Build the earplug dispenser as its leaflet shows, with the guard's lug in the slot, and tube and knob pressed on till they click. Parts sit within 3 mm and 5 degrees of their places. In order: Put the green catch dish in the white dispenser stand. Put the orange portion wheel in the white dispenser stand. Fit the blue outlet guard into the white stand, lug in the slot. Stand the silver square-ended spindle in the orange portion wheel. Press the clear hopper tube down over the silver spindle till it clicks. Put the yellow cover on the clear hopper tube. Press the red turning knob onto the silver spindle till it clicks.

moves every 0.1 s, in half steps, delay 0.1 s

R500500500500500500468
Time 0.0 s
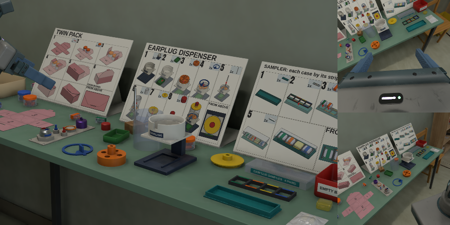C517 R433569544565557550554512417110e342487565

R507506509
R519514522497496501500
R540526541497494503500
R557534557497492503500
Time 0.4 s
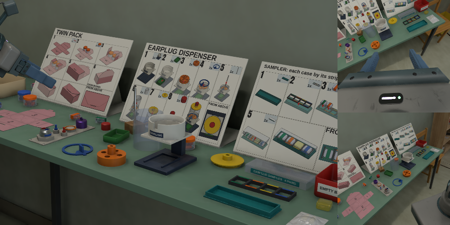C517 R435571546564558551555511417078e343486564

R569542565496490505500
R574544569494490504500
R578546571492490503500
R578546571494490504500
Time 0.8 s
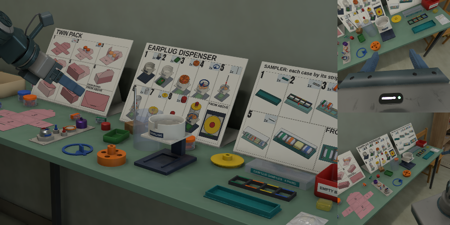C517 R449579559559561553560511421078e354485560

R578546571494488504500
R575546572492486503500
R569546576492486503500
R561548581492486503500
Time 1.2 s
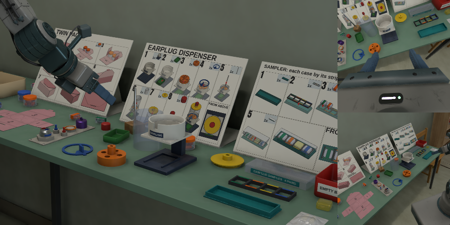C517 R464588574552566554567509426078e373485558

R550552588492486503500
R541554593490486503500
R529552597490486503500
R519552600492486503500
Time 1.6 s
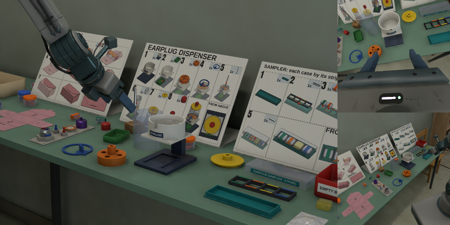C517 R473599592545570555573506432078e389489561

R508552600492488503500
R501552601492488503500
R491552601490488503500
R484550601493488502500
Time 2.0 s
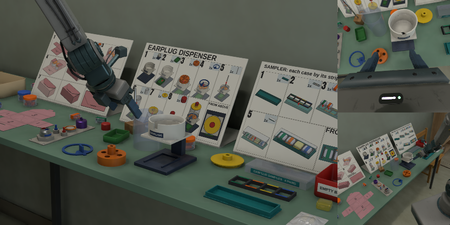C517 R475608609539574555578505438078e400494567

R478550601493488502500
R474548599493488502500
R468548599493490502500
R464546598493490502500
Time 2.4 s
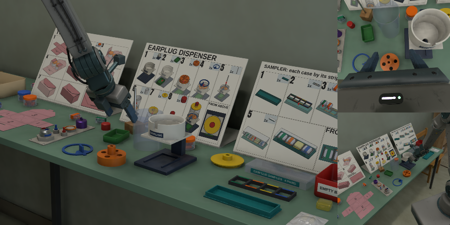C517 R470619632532578554584503446078e408499577

R460544596493490502500
R459544595493490502500
R458542591494490500500
R460540587496490500500
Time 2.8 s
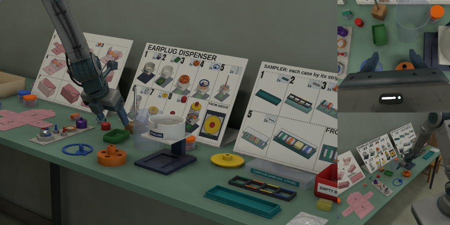C517 R462629651528581552587501451078e411504590

R467532569496492500500
R477522547496494500500
R488512525
R496504511
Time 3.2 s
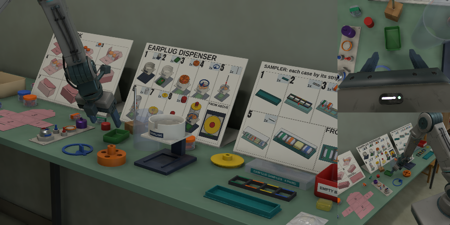C517 R456634663525583551590500456078e410509603

hold
hold
R505512508
R511528517
R516544525
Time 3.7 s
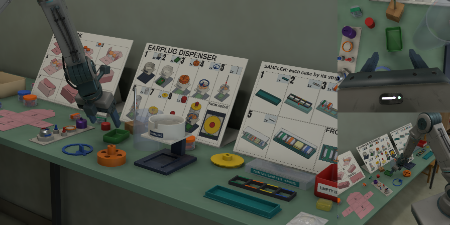C517 R456635665525583550590500456078e410511604

R517548528
R516542525
R511534521
R509526516
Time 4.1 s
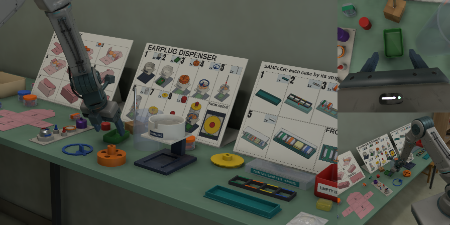C517 R459644670525583550590500456078e413518612

R508522514
R505514508
hold
R501500498
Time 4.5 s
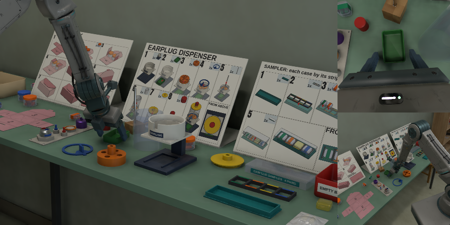C517 R460649673525583550590500456078e415523615

hold
hold
R498500499500500500460
R498500499500500500460
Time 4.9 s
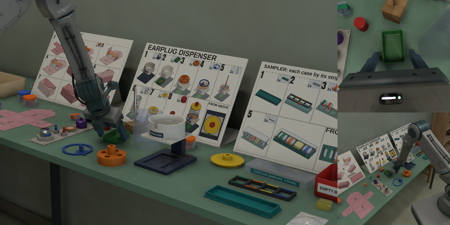C517 R460649673525583550590500456078e415523615

R500500500500500500460
R500500500500500500490
R500486500500500500490
R500464500500500500490
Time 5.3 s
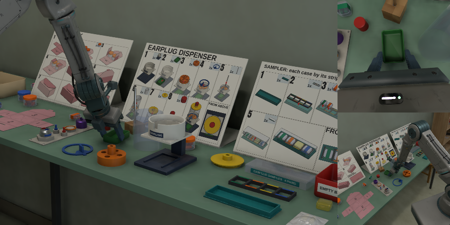C517 R460649673525583550590499456055e415523615

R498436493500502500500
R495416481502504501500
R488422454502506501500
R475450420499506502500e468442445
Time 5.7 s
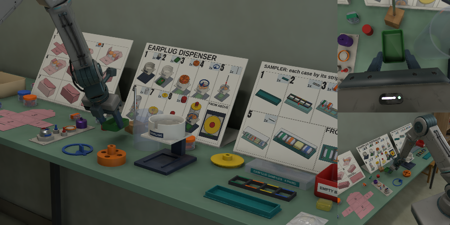C517 R460636671526582550589500454055e413515608

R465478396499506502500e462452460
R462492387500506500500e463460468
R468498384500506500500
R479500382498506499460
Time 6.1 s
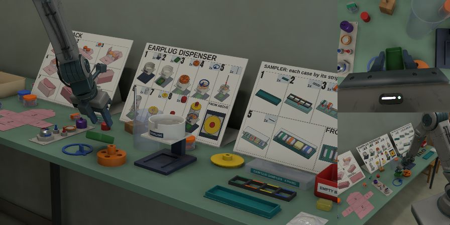C517 R454631653527582550587500451045e406505598

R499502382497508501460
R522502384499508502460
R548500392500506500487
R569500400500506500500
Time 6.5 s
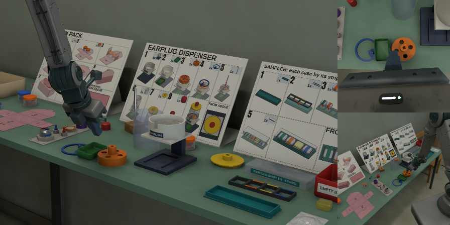C517 R455631627530583548584500446000e405501590

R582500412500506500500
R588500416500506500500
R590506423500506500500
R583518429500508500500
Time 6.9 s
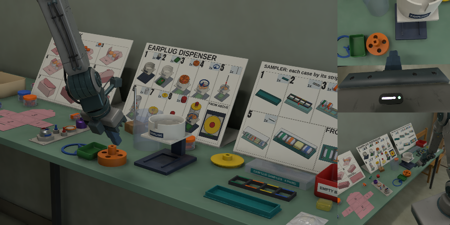C517 R471631610532583547582500443000e413502580

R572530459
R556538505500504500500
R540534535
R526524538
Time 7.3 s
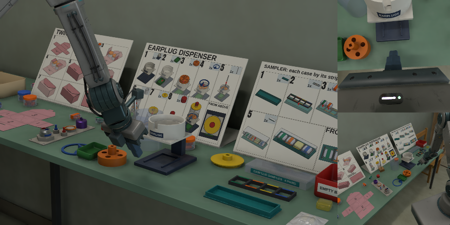C517 R484637605533583546580501441000e423509577

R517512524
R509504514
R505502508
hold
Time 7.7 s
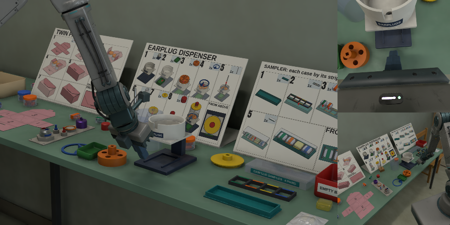C517 R487640609533583545580500440000e426513580

hold
hold
R488484504498498499540
R472472511497498501540
R443472525497496501540
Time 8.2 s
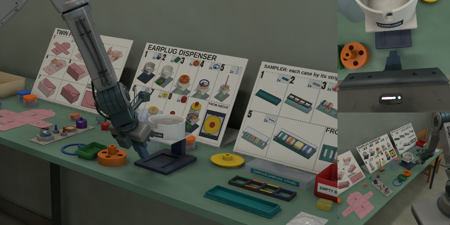C517 R487639610533583545581500441000e426513580

R417486536497496503533
R399496544497496503500
R394500547497496501500
R392502546497496501500
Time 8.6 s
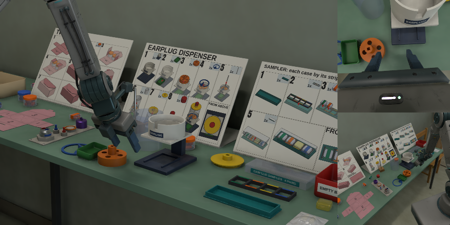C517 R473635616531584544582500443063e417506583

R394504547497496503500
R399504544497496503500
R408504539499496502500
R426502531499496502500
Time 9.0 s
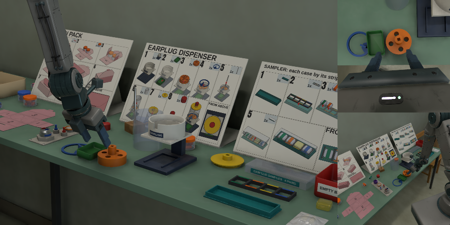C517 R451636625529585543583500445063e406502592

R449502521
R474500511
hold
hold
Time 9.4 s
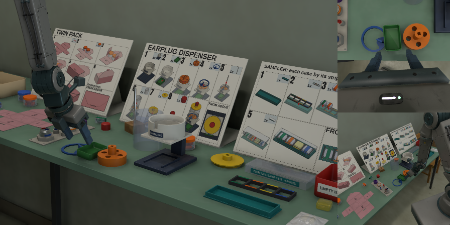C517 R440636630528586544584500446063e400501597

hold
R504518506501498503500
R506534511504498506500
R509550516505500508500
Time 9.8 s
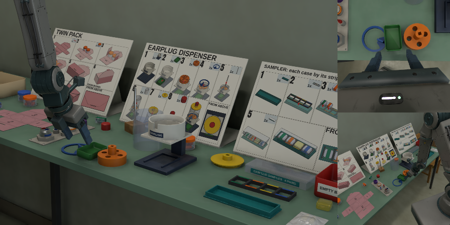C517 R440637630527586544584501446063e401502598

R509550516505500508500
R507540516503500508500
R509524514
R508514514502500501500
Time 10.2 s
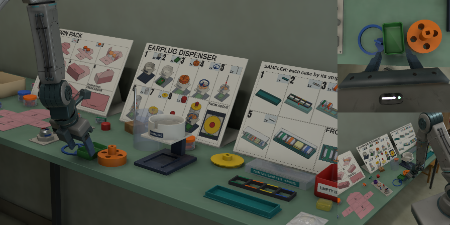C517 R441646633523586546585506447063e410510602

R508510514
hold
hold
hold
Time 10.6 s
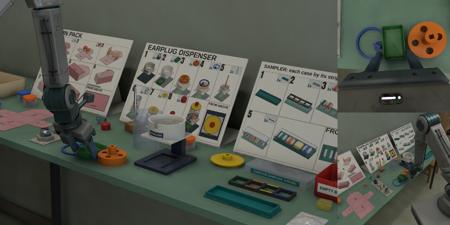C517 R443649636522585547584508447063e412512604

R502500501500500500460
R502500501500500500460
R500500500500500500460
R500500500500500500490
R500496500500500500490
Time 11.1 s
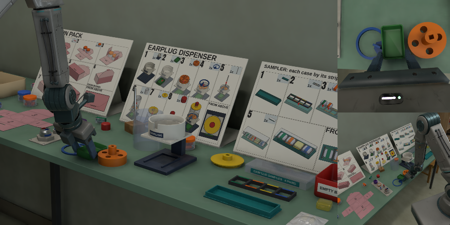C517 R443649636522585547584508447055e412512604

R500478500500500500490
R501454498
R499430497
R503420493
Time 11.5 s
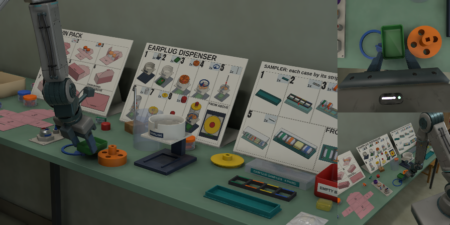C517 R443643636522585547584508447055e410509601

R519434462498502499500
R541460428497504497500
R555484408497506497500e516490436
R561496404499506497500
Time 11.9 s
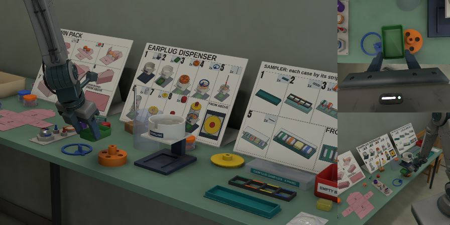C517 R448632626524586546584506445055e404499588

R570500409499506497500
R579502417498504495500
R590502430498504495500
R595504438497504497500
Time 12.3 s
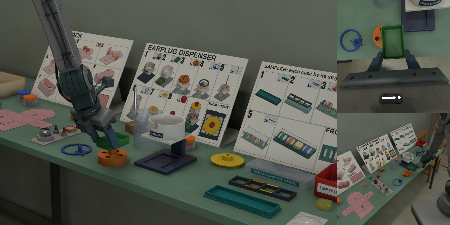C517 R463632609528586544582503443055e411500577

R589518453497506497500
R575532471497506497500
R559538504
R545534528499502497500
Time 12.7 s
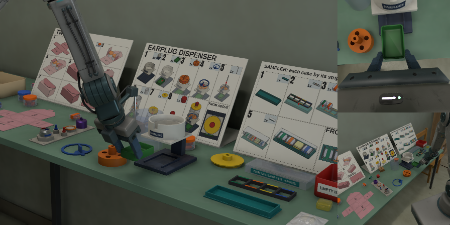C517 R480636601530586541580501440055e420506574

R529524537
R519514529
R511504515
R506502507
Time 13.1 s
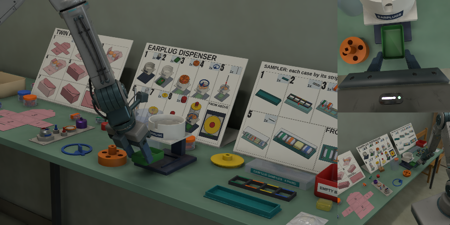C517 R485640607531586541579500439055e426512577

R501500503
hold
hold
R510504513
R520508527
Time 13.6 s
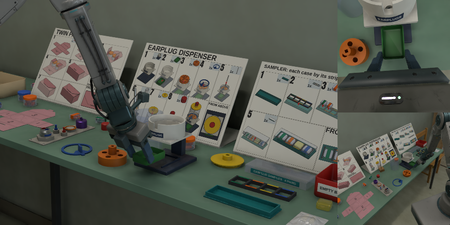C517 R486641608532586541580500439055e426512578

R528512539
R530514539
R530514538
R526514532
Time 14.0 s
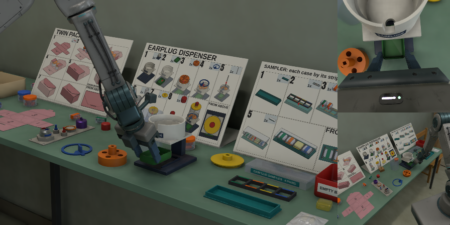C517 R491643615531586541580500439055e429516581

R519512522
R511510515
R505510508
R503508503
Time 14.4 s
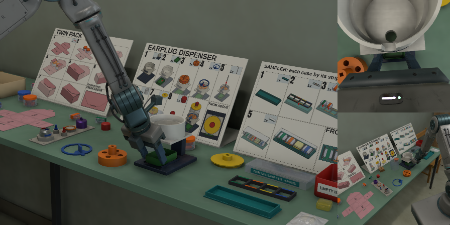C517 R495646619531586541580500439055e431520583

hold
hold
R502502501502500501519
hold
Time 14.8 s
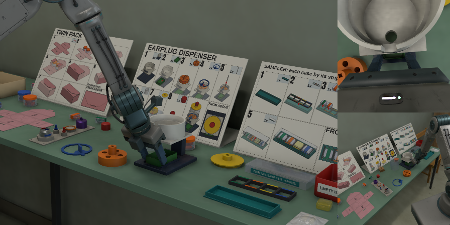C517 R495646619531586541580500440055e432521584

R500502500500500500500
hold
R498498499
R495484492
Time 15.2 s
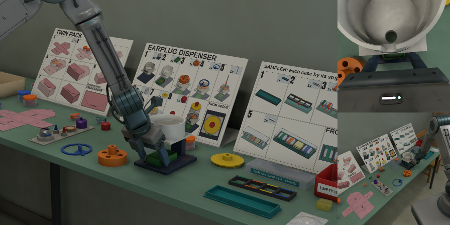C517 R495647620531586541580500440074e432521583

R487468484
R473452481
R458450488
R439456502500502500500
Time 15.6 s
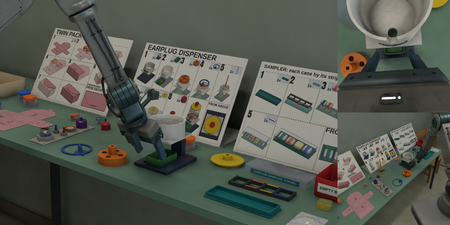C517 R491640617532585541580500439074e428516582

R420466518499504502500
R409474529499506502500
R406476532497506501500
R411480530497506501500
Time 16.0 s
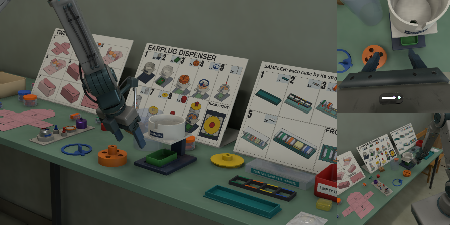C517 R475633620532586540578500437074e418506582

R421482527
R439486519499504502500
R458490514
R478496507
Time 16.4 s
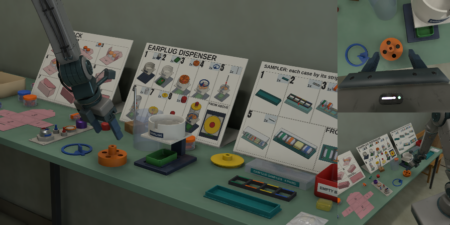C517 R461629625533586538576500434074e406500587

hold
hold
R500500500
hold
R503508503500500500474
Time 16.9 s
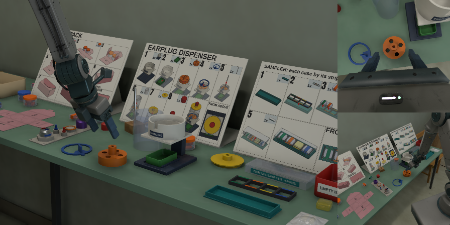C517 R459629625533586538575500434074e404499588

R508522507
R512540513
R514552518
R515550517
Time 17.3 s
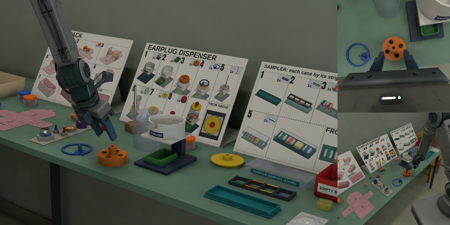C517 R460633627533586538576500434048e406502592

R514542514
R513532511
R511528511
R507520509
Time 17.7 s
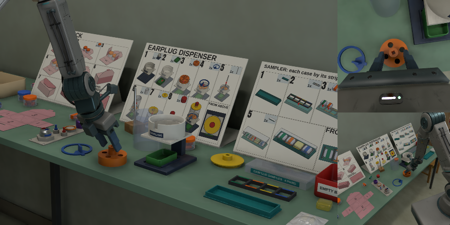C517 R463642630533587538576500434048e412509600

hold
hold
hold
hold
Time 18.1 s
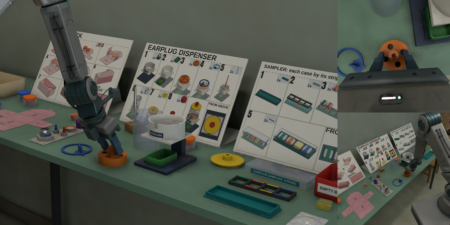C517 R464645631533586538576500434048e413512602

R500500500500500500460
R500500500500500500460
R500500500500500500460
R500500500500500500490
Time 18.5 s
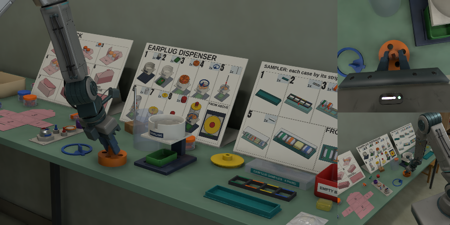C517 R464645631533586538576500435023e413512602

R500496500500500500490
R500478500500500500490
R500456500
R501428498500504500500
R500412500500506500500
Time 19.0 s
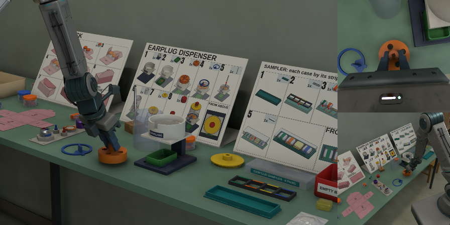C517 R464641631533586538575500434023e411509599

R500418500500508500500
R501436498
R502450501499506502500
R502452501
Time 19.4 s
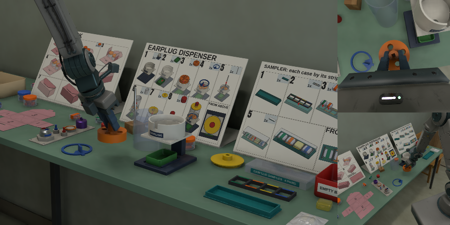C517 R464625631535587536572500431023e405499586

R507450498500506500500
R514448497503508499500
R518448498502508501500
R520448499500508500500
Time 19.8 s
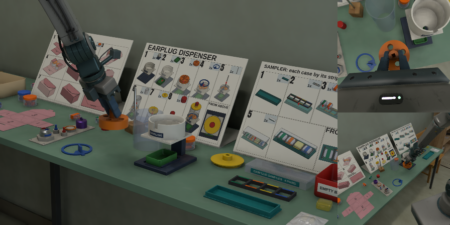C517 R466615631536587534569500428023e406496569

R543452495500510500500
R571458493500512500500
R597476488502514501500
R608494488502514501500
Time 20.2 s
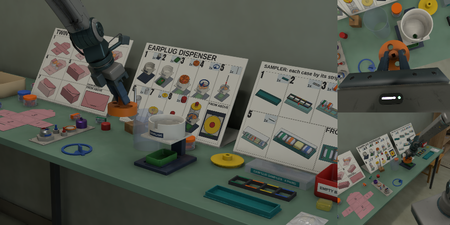C517 R474606630539587532564500423023e409498559

R596506490501510498500
R580508493499508497500
R557506492501506498500
R536504495500504500500
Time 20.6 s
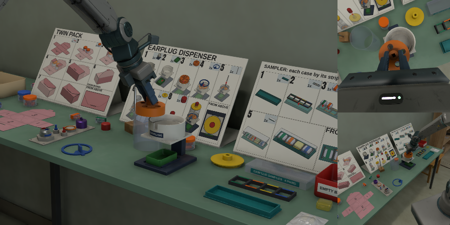C517 R493606628541587529558500418023e420506556

R520502497500502500500
R511500500
hold
hold
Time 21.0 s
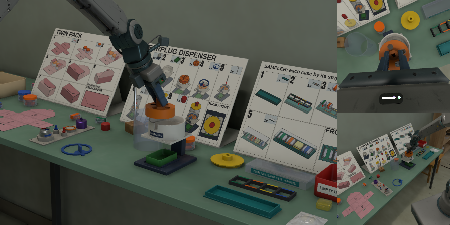C517 R498607627541587528556500417023e424509556

hold
R512506509
R524512516
R526522516500502500500
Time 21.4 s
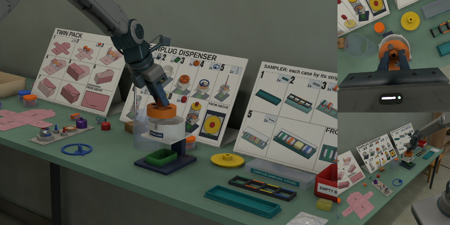C517 R500607628541587528556500417023e424509556

R518526509
R507526505
R504526501
R500526500
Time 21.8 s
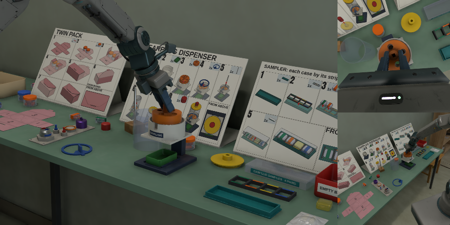C517 R503612630542587528556500417023e429513559

R500524500
R500526500
R500530500
R499532497
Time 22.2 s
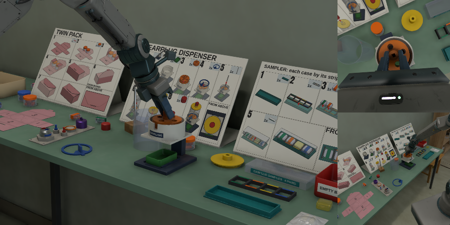C517 R503617630542586528556500417023e430515561

R500526500
R500514500
R500504500
hold
